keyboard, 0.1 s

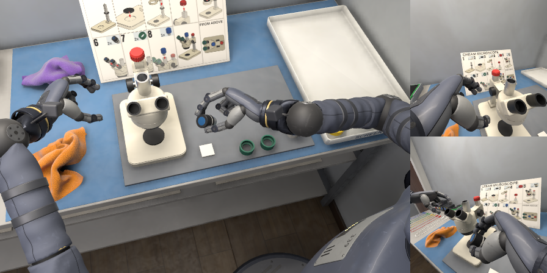R 14 673 451, -78 60 -18, -40 -25 88, 26, tips 15 24 124, 24 65 125, 6 66 126, -10 42 56, -22 42 51. L -233 636 469, 57 75 34, 25 24 -94, 56, tips 15 -11 124, 24 -82 126, 6 -83 126, -10 -40 66, -21 -39 60. Base. Camera 1671, 2 86 52, 100 -2 0

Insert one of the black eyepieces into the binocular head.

R> a8 r10 s2 q2 j3 x15
